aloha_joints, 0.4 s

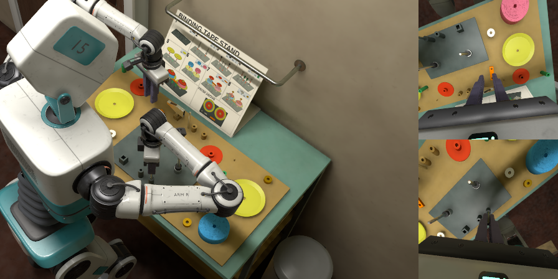R joints 82 38 -81 136 -91 97 138, 285 -116 123, 0 0 -100, -64 -77 0, 6. L joints 111 28 -107 101 -73 80 -112, 442 102 167, 0 0 -100, 0 100 0, 25. Torso joints 329. Base. Camera -263 -817 1574, 44 38 -82, 76 -64 11
[1.941, 0.494, -1.868, 1.762, -1.271, 1.402, -1.950, 0.19, 1.437, 0.656, -1.410, 2.373, -1.589, 1.699, 2.402, 0.05, 0.329, 0.000, 0.000, 0.000]

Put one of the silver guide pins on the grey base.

[1.940, 0.492, -1.868, 1.758, -1.271, 1.403, -1.952, 0.19, 1.415, 0.659, -1.431, 2.370, -1.626, 1.687, 2.394, 0.00, 0.329, 0.000, 0.000, 0.000]
